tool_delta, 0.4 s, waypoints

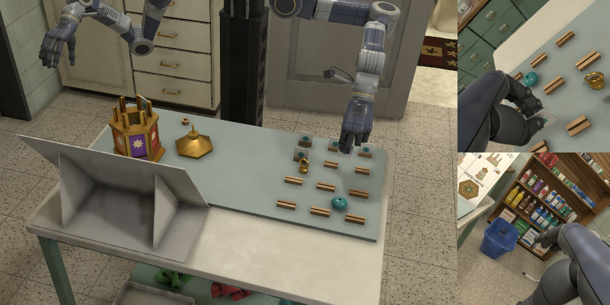R -530 808 1459, -11 90 -41, -23 -43 -87, 96, tips 15 -12 123, 21 106 124, 4 106 125, -13 107 122, -28 104 102. L 329 872 1108, -1 100 -1, 33 1 94, 0, tips 15 -42 123, 24 -53 125, 7 -53 125, -9 -41 57, -21 -41 52. Base. Camera 1813, 0 63 78, 100 -1 0

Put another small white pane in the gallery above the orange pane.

R500500500500500500500 L592474467501503507500t508456469i494524487m497524484r499498499l500500500 B500500500
